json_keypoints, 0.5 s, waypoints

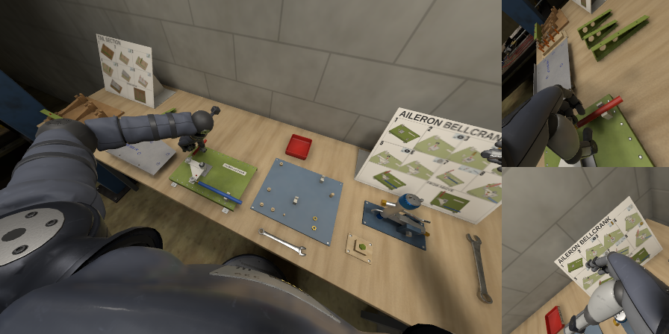R 462 -384 359, 58 69 -43, 63 -72 -29, 96, tips 15 -12 123, 21 106 124, 4 106 125, -13 107 122, -28 104 102. L 504 380 50, -1 -6 -100, -14 -99 6, 13, tips 18 -27 106, 18 -67 108, 6 -43 74, -10 -41 65, -21 -39 59. Base. Head 17 56. Camera 119 21 613, 54 16 -83, 29 -96 0
{"right": {"points": [392.0, -466.4, 410.5, 425.1, -342.1, 375.7, 498.5, -425.2, 341.7], "thumb": [14.9, -12.0, 123.1], "index": [21.1, 105.6, 124.2], "middle": [3.9, 106.3, 125.3], "ring": [-12.5, 106.7, 121.6], "little": [-28.1, 104.4, 102.2]}, "left": {"points": [505.2, 387.7, 170.0, 501.5, 364.2, 51.2, 506.3, 396.5, 49.2], "thumb": [17.6, -27.3, 106.3], "index": [17.5, -66.7, 107.8], "middle": [6.5, -43.2, 73.7], "ring": [-9.9, -41.1, 65.2], "little": [-21.4, -38.7, 59.2]}, "base": [0.0, 0.0, 0.000], "head": [0.293, 0.972]}

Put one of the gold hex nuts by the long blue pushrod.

{"right": {"points": [391.9, -466.9, 410.3, 425.0, -342.6, 375.5, 498.4, -425.7, 341.6]}, "left": {"points": [463.4, 248.5, 189.7, 449.0, 232.4, 70.5, 471.3, 256.7, 69.1], "thumb": [17.6, -27.0, 106.8], "index": [17.5, -66.6, 107.9], "middle": [6.5, -43.9, 73.0], "ring": [-9.9, -40.1, 65.6], "little": [-21.1, -38.7, 59.6]}, "base": [0.2, 0.0, 0.000]}
